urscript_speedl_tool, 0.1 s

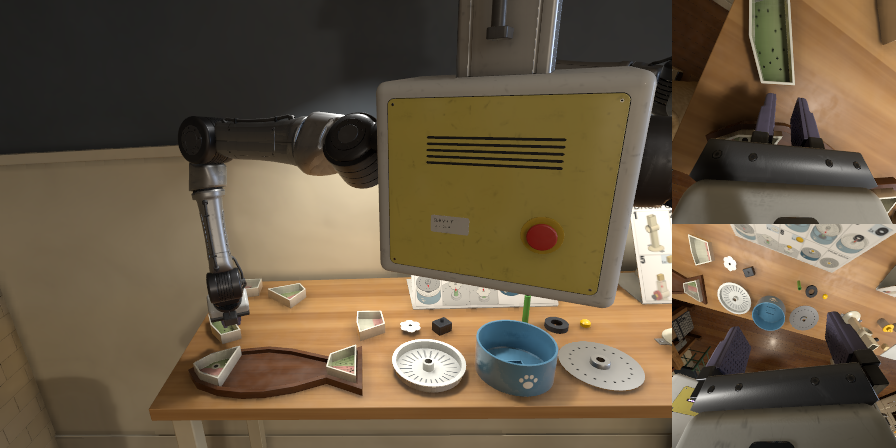R 419 202 1057, -7 100 3, 91 5 42, 94. L -311 595 945, -16 84 52, 95 0 30, 22. Base. Camera 690, -2 35 94, 100 6 0

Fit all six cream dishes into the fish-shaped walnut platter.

speedl(in_tool([0.000, 0.000, 0.000, 0.00, 0.00, 0.00]), a=5) # right
rq_move(0) # right
speedl(in_tool([0.161, 0.064, 0.109, 0.54, -0.01, -0.84]), a=5) # left
rq_move(196) # left
set_base([0.000, 0.000, 0.00])
